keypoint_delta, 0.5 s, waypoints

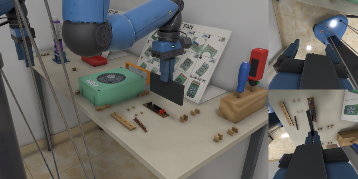R 105 299 740, 1 100 -1, 80 0 61, 9. L -407 284 874, 0 100 0, 61 0 -79, 94. Base. Camera 451, 0 42 91, 100 0 0

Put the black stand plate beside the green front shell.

R304476537506501506492501495 L500500500 B500500500
